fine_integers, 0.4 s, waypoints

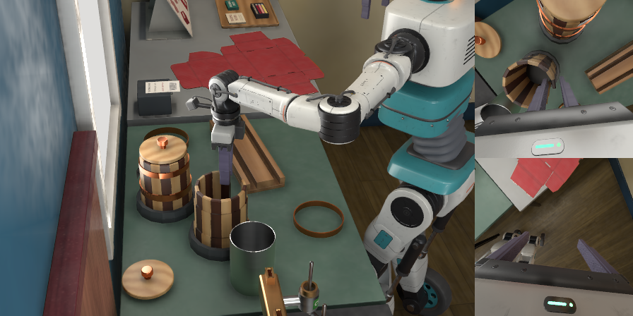R 381 -318 321, 0 0 -100, 0 -100 0, 128. L 315 551 163, 0 0 -100, 49 -87 0, 30. Base. Camera -516 1555 1130, 51 -64 -57, -78 -62 0
38084,-31768,32097,-31409,1,0,12800,31452,55067,16301,-30397,-7879,-27,2999,0,0,0

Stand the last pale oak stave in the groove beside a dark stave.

38083,-31769,32098,-31409,1,0,12800,31699,54759,19158,-30430,-7744,-26,2999,-7,-1,1
